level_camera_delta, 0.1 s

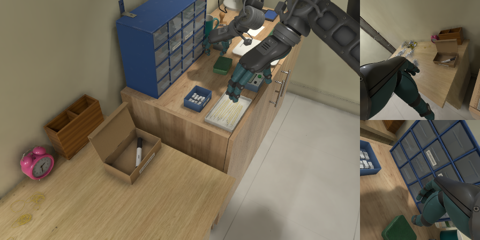R 144 673 1047, -3 94 33, -99 -7 11, 40, tips 15 20 124, 24 74 125, 7 74 125, -10 40 66. L 176 471 576, 0 100 0, 91 0 42, 96, tips 15 12 123, 21 -106 124, 4 -106 125, -13 -107 122. Base. Camera 786, -1 72 70, 100 1 0

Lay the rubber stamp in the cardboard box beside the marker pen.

R500500500500500500500t500500500i500500500m500500500r500501500 L500500500500500500500 B496506448
